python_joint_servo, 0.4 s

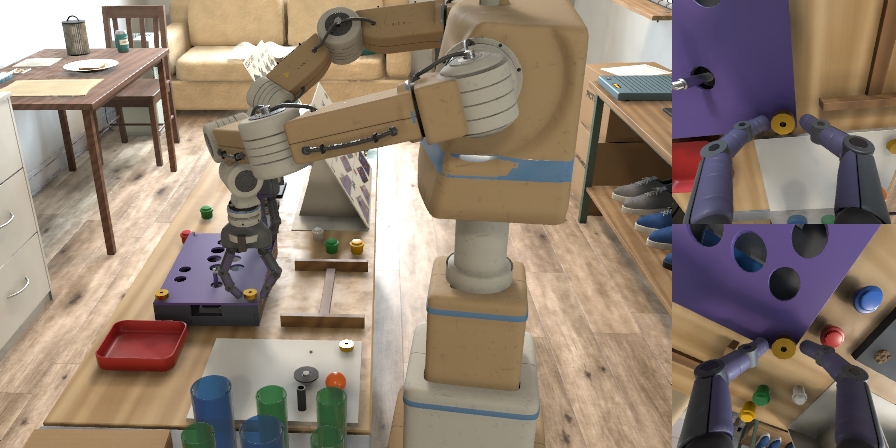R joints 90 -3 -136 56 -49 23 -148, 467 -143 71, -1 0 -100, 60 -80 -1, 33, tips 0 -25 146, 0 25 146. L joints 75 5 -94 61 -78 -11 151, 422 124 72, 0 0 -100, -100 -10 0, 33, tips 0 25 146, 0 -24 147. Torso joints 591. Base. Camera 20 1211 749, 19 -88 -43, -98 -20 -2
right.servo_j([1.568, -0.056, -2.376, 0.980, -0.851, 0.408, -2.587])
right.gripper.move(0.033)
right.move_thumb(0.000, -0.025, 0.146)
right.move_index(0.000, 0.025, 0.146)
left.servo_j([1.310, 0.091, -1.644, 1.068, -1.358, -0.188, 2.636])
left.gripper.move(0.033)
left.move_thumb(0.000, 0.025, 0.146)
left.move_index(0.000, -0.024, 0.147)
torso.move(0.591)
base.move(0.000, 0.000, 0.000)

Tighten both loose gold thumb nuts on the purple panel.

right.servo_j([1.561, -0.060, -2.378, 0.974, -0.852, 0.403, -2.580])
right.move_thumb(0.000, -0.025, 0.147)
right.move_index(0.000, 0.024, 0.147)
left.servo_j([1.305, 0.089, -1.645, 1.060, -1.351, -0.190, 2.634])
